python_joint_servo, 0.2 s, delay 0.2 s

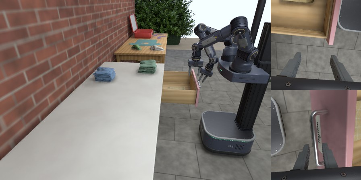R joints -18 75 19 125 -122 54 57, 322 3 739, 36 0 -93, 93 0 36, 25. L joints 35 37 41 109 -55 56 -51, 433 244 900, 0 -1 -100, -100 -3 0, 60. Torso joints 531. Base. Camera 639 1654 1457, 18 -87 -46, -98 -19 -3
right.servo_j([-0.313, 1.317, 0.325, 2.175, -2.131, 0.936, 0.992])
right.gripper.move(0.025)
left.servo_j([0.617, 0.645, 0.719, 1.911, -0.961, 0.985, -0.883])
left.gripper.move(0.060)
torso.move(0.531)
base.move(0.000, 0.000, 0.000)

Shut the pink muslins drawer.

right.servo_j([-0.305, 1.349, 0.309, 2.150, -2.163, 0.938, 1.001])
